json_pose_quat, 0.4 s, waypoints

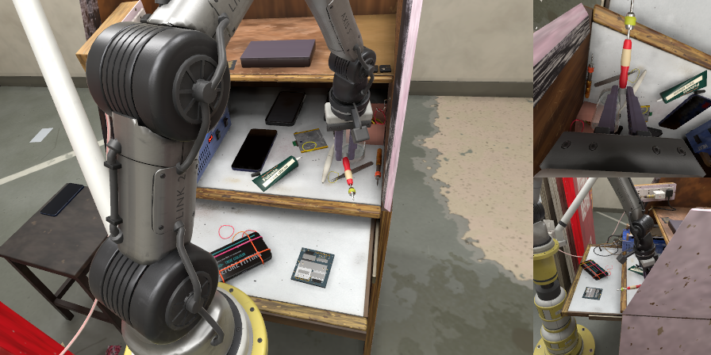R 420 237 103, 12 20 -97, -86 51 0, 15. Camera 27 -240 598, 30 69 -66, 86 -49 -12
{"arm": {"position": [0.420, 0.237, 0.103], "rotation": [0.102, -0.490, 0.864, 0.056], "gripper": 0.015}}

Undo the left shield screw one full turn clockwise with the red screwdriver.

{"arm": {"position": [0.321, 0.225, 0.127], "rotation": [0.086, -0.714, 0.688, 0.095], "gripper": 0.000}}
